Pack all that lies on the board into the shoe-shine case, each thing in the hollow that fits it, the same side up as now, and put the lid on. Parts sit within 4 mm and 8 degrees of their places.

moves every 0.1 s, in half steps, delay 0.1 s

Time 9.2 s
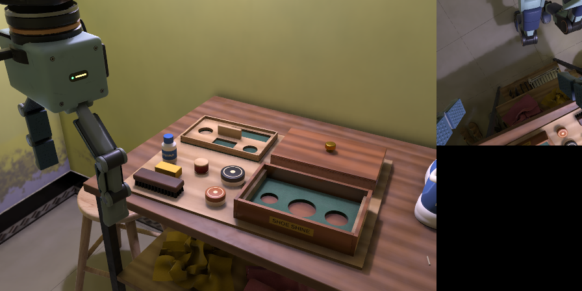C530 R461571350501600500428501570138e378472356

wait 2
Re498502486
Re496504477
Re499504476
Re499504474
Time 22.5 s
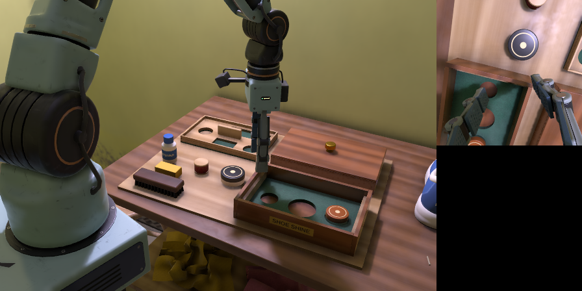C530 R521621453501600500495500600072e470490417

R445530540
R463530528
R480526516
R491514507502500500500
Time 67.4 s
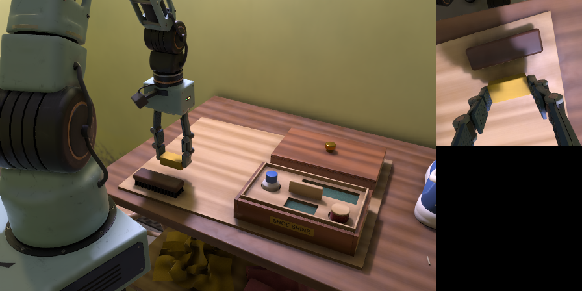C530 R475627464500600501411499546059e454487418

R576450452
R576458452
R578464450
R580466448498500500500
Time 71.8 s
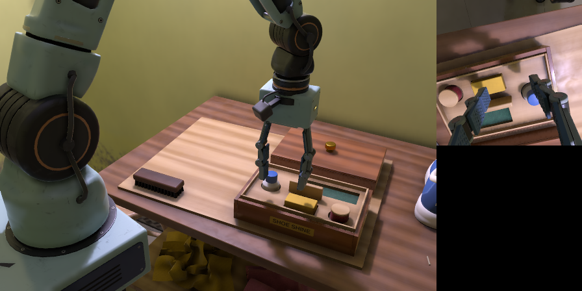C530 R530616427501600501411501545068e476482399

R405504540500500502540
R405506538500500502540
R405510540500498502530
R407514540
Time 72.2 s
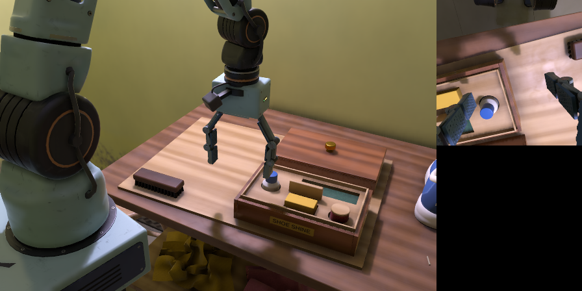C530 R509616435501600500410501544117e466479399

R409518540
R407520538
R407522538
R410526536
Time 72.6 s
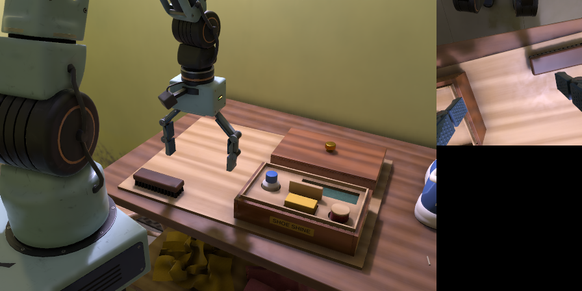C530 R489620445500600500410500544133e459479402

R420528533502498500500
R432528529
R451526521
R470520515e487512525
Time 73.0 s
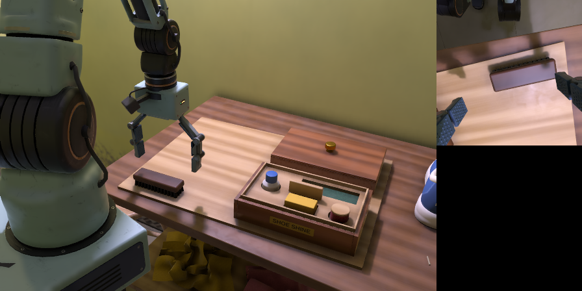C530 R471626452501600500410501543133e452482409

R485512506e493506513
Re500502504
hold
hold
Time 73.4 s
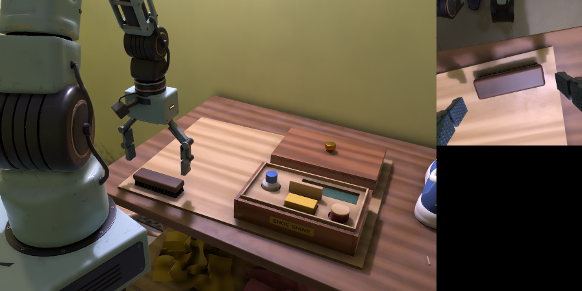C530 R466629454500600501410500543133e450483413

R498518500
R498536498
R498538498
R500528500
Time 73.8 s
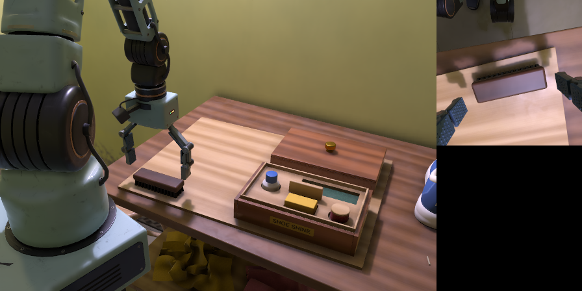C530 R466633454500600501410500543133e451485416

R500520500
R500514500
R500508500
hold
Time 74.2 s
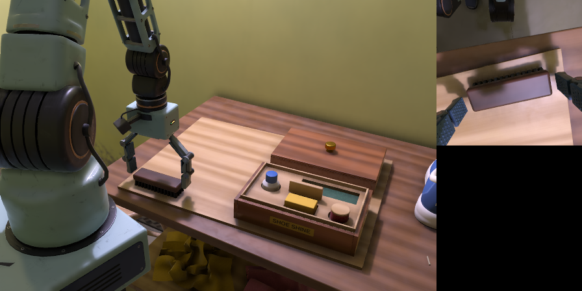C530 R466638453500600501410500543133e453488420

hold
R500500500500500500460
R500500500500500500460
R500500500500500500460
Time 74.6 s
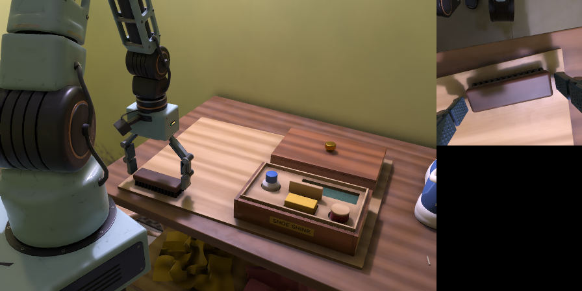C530 R466638454500600501410500543127e453488420

R500500500500500500460
R500500500500500500490
R500500500500500500490
R500500500500500500490
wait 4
R500488500
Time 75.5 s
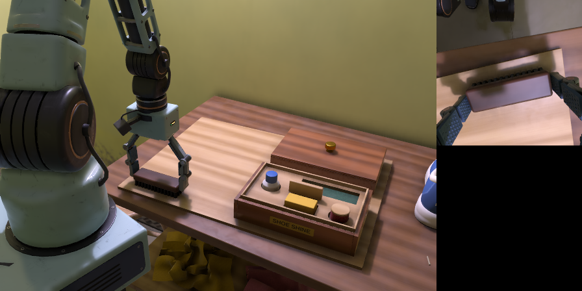C530 R466638454500600501410500543119e453488420

R504472498
R521458496
R539452492
R560448488
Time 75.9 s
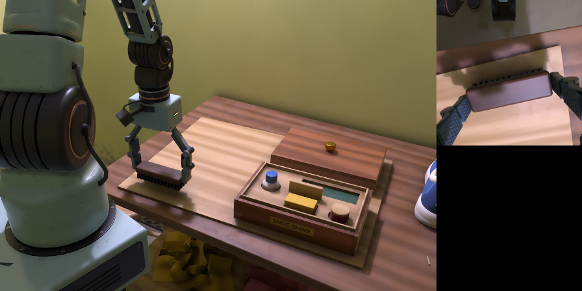C530 R469631453500600501410500543119e452485415

R576450484
R587454481
R589460482498502500500
R591464482
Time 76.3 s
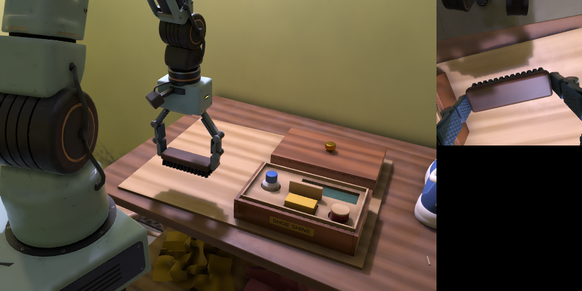C530 R487620449500600501410499543119e458480405

R593468482
R595470480
R595474480500502500500
R595478480
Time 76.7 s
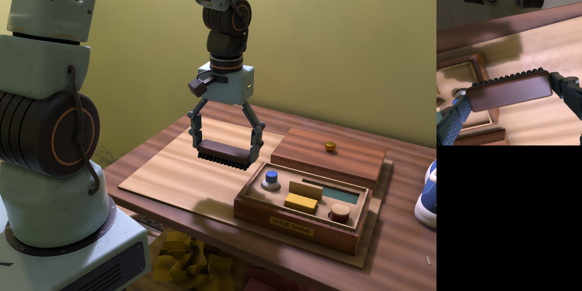C530 R507613445500600501410499544119e464480402

R597482480
R599486481
R599490481
R597496480500502498500e541524515
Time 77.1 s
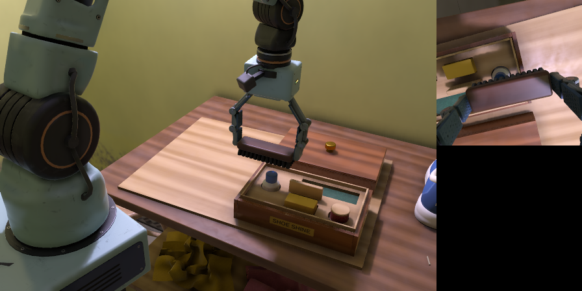C530 R529610440499600500410499544119e473482402

R595504480
R595516480
R591528482
R570544486
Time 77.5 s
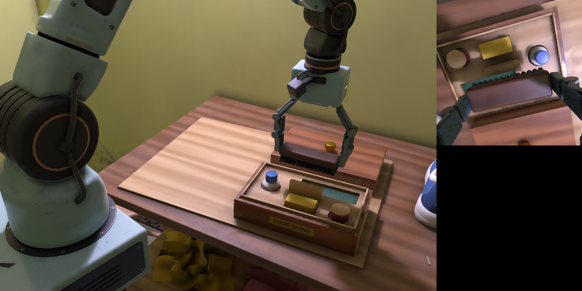C530 R550612436499600501411499545119e484489405

R547552489
R525548495
R510536499
R502518500
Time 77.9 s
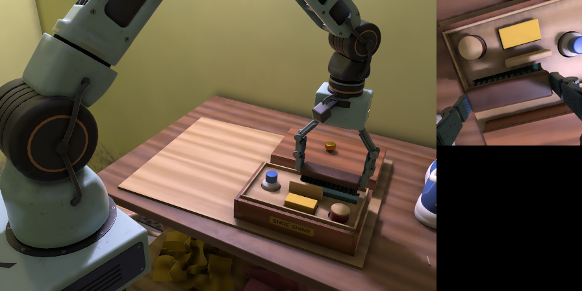C530 R559622434500600501411499545119e495497408

hold
hold
R500500500
R500502500
R500510502
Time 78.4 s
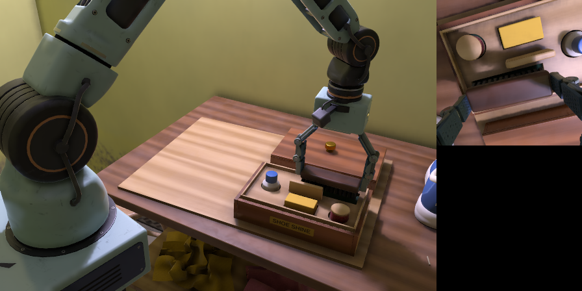C530 R559623434500600501411500545119e496498408

R500516502
R500518502
R500512500
R500508500500500498500
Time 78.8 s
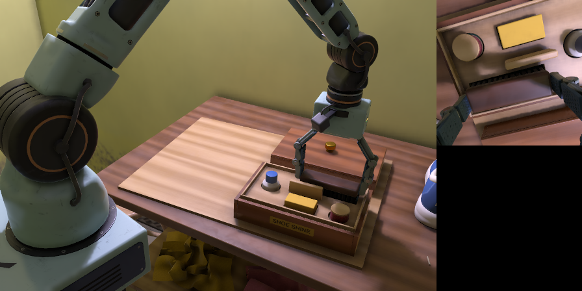C530 R559626434500600501411500545119e497500409

R500506500
hold
hold
hold
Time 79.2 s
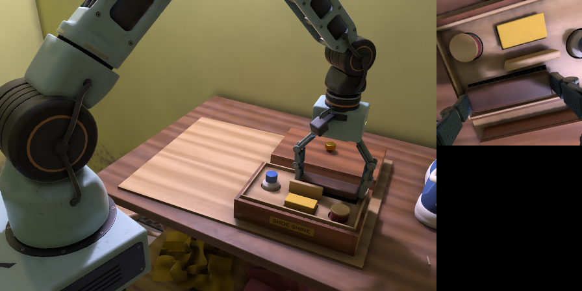C530 R560628434501600501411500545119e497500409

R500500500498500500510
R500500500498500500507
hold
hold
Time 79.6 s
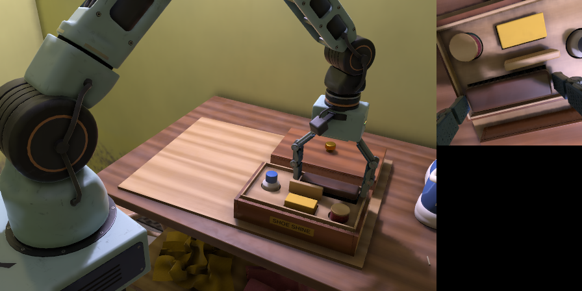C530 R559628434501600500411501545126e497501410

hold
hold
R500488500
R500476502
R504466517
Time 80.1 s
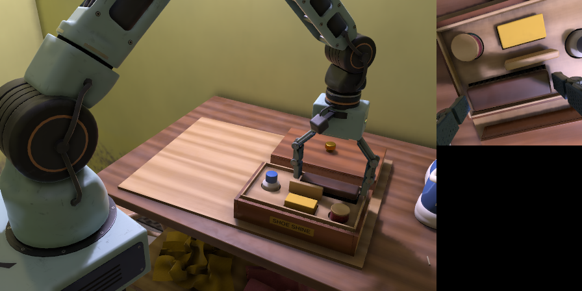C530 R559626434501600500411501545126e497500410

R510464537
R514474560
R518484578500500502460
R522492589502500500460
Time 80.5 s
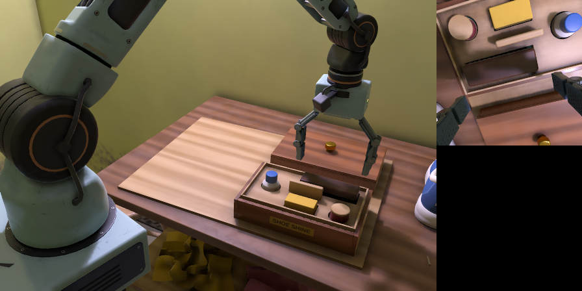C530 R562619444501600500411501545126e495500411

R522496589502500500460
R521498587500500500460
R521500587500500500460
R518502578502500498460
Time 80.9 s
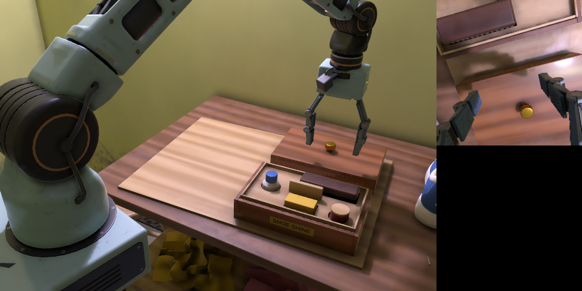C530 R567618463500600500411500545087e499510420

R515502566502500498460
R512500552502500500473
R510500537
R506500517
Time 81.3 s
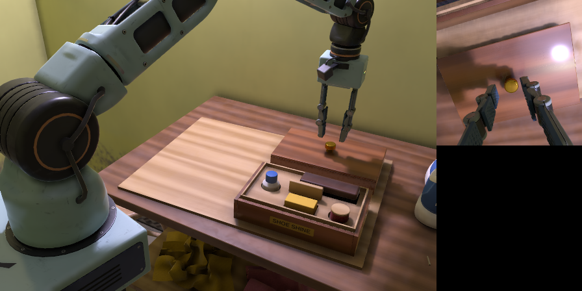C530 R570618477499600500411499545038e502522426

R502500504
hold
hold
R498520500500500498500
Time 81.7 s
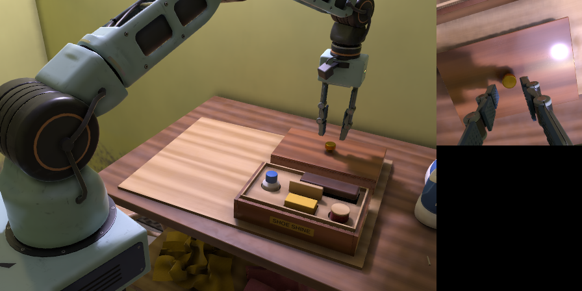C530 R570618478500600501411499545038e503524427

R498538498
R500540500
R500530500
R500520500
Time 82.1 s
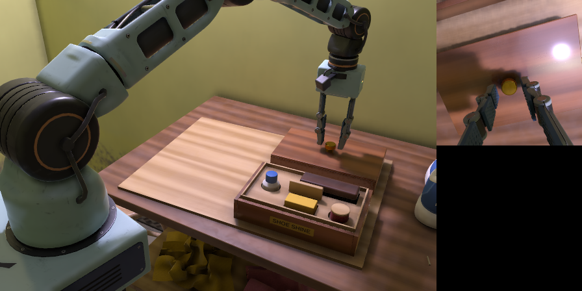C530 R570625478500600501411500545038e503526428

R500514500
R500508500
hold
hold
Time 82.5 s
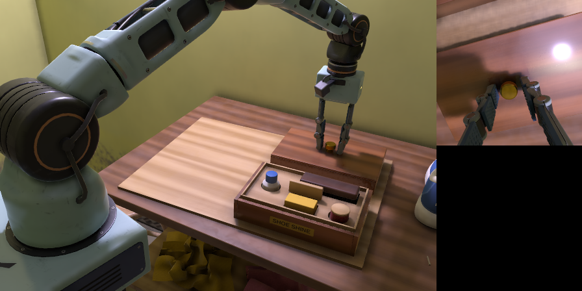C530 R570628478500600501411500546038e504528428

hold
R502500500500500500461
hold
hold
hold
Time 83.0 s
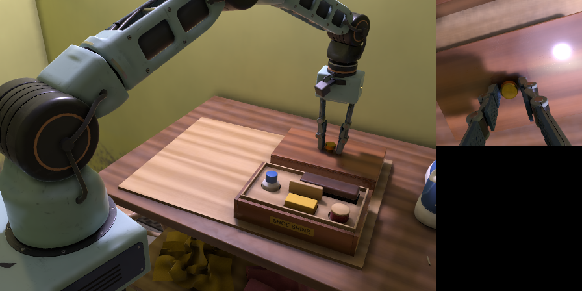C530 R570628478500600501411500545027e504528428

hold
hold
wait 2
R500486500
R498470498
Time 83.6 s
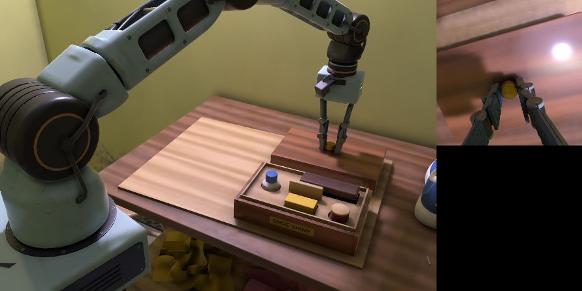C530 R570628478500600501411500545024e504528428

R497448494
R494432485e481456490
R483422468
R473424449
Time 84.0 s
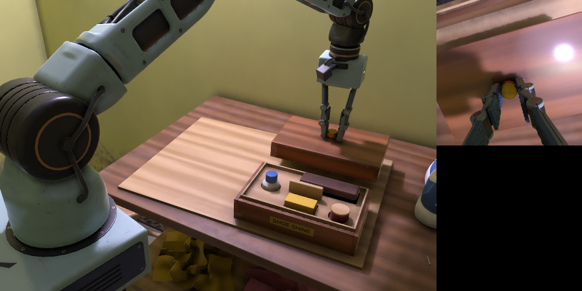C530 R569616475501600501411500545024e501521426

R467436430
R461452419
R457468413
R455480411
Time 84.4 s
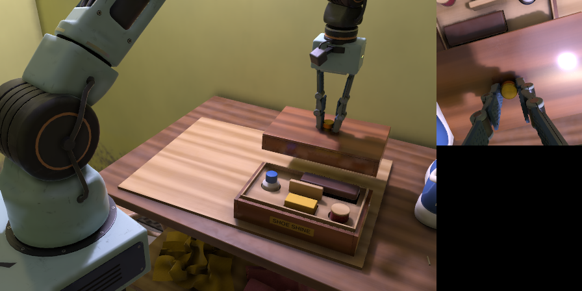C530 R561604460501600501411501545024e492502417

R456490409
R456498409
R459506419
R465510432
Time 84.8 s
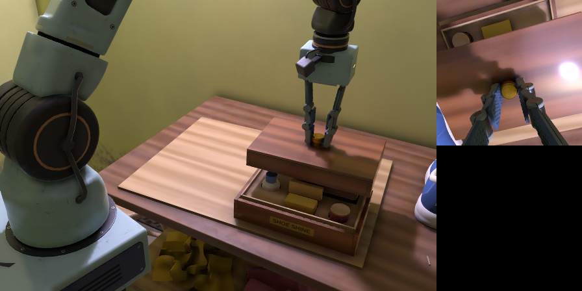C530 R551603440501600501411501545024e484489406

R473512449
R484510466
R492506483500500502500
hold
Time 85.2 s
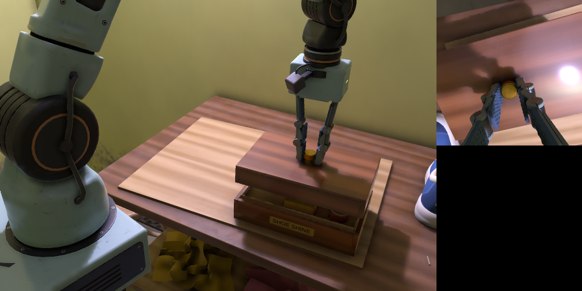C530 R546606430501600501411501545024e481485400

hold
hold
R496510500500500496500
R492522497501500494500
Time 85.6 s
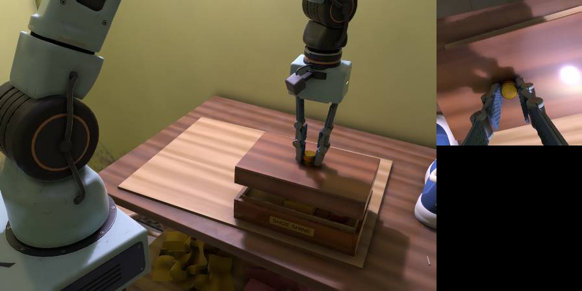C530 R546606430501600501411500545024e481485400

R494524497501500494500
R496520498502500496500
R498516500
R500512500
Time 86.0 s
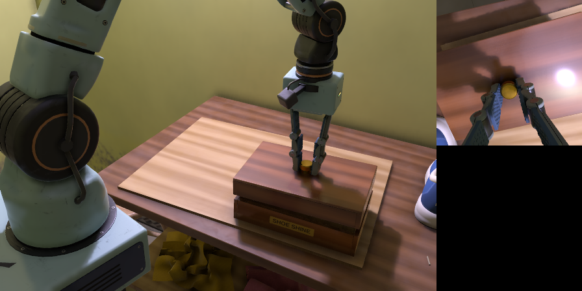C530 R545612429505600502411503545024e481485400

R502510500
R506508503
R508508503498500502500
R506508503495500506500
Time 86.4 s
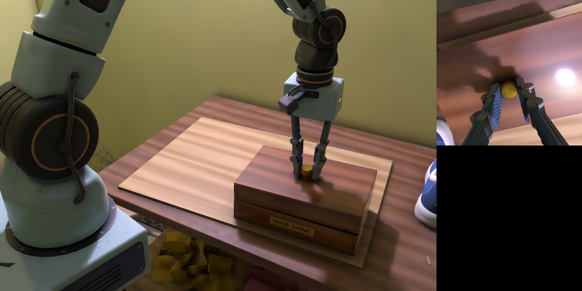C530 R546614430504600502411503545024e482486401

R502506502
R500506500498500502500
hold
hold
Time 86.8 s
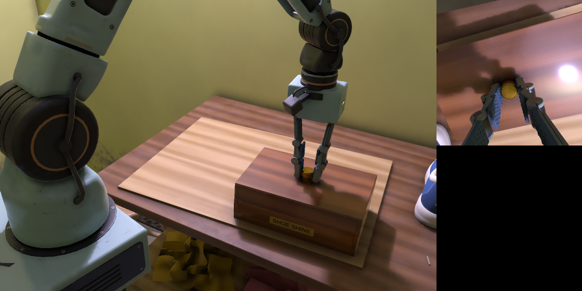C530 R546616430501600500411501545024e485488403

R498502500500500500510
R498502500500500500507
hold
hold
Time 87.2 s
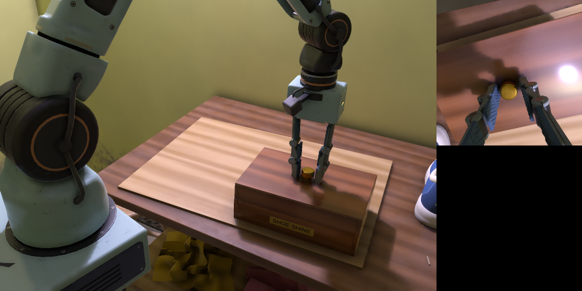C530 R546616430501600500411501545032e485488403

hold
hold
R500490500
R500476500
R498460500e479486494
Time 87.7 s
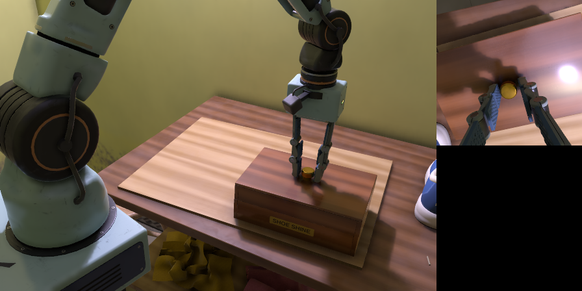C530 R546615430501600500411501545032e485488403

R494448495
R479438488500500502500
R462434476500500502540
R453438471500500500540
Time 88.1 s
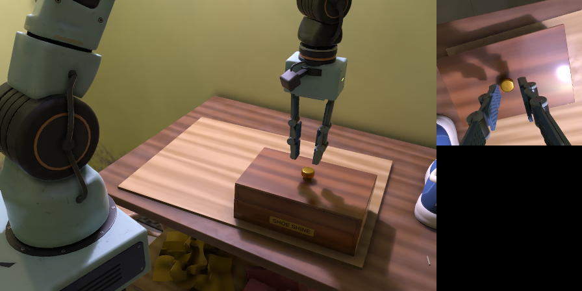C530 R543602428501600500411501545032e478483399

R449442470500500500540
R449454468500500502540
R453466471500500502538
R462480476500500502500
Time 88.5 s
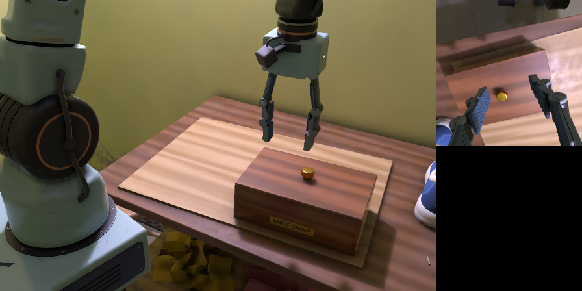C530 R532591421501600501411501545073e466476387

R472490483
R487498493500500502500
R496500498
hold
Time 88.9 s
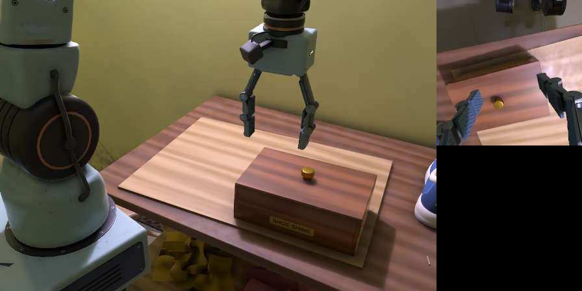C530 R527589418501600501411500545090e461473381

hold
hold
hold
hold
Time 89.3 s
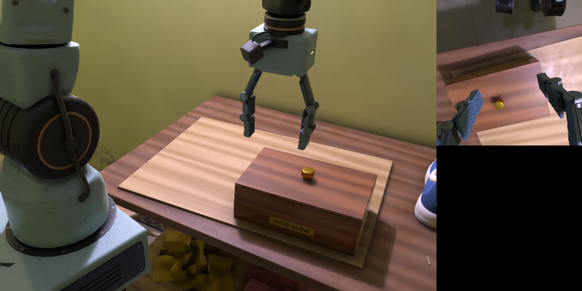C530 R527589418501600501411500545090e461473381

hold
hold
hold
hold
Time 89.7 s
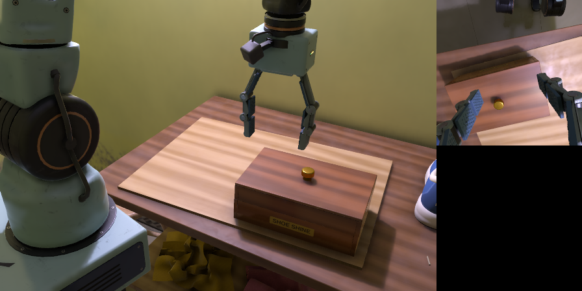C530 R527589418501600501411500545090e461473381

done
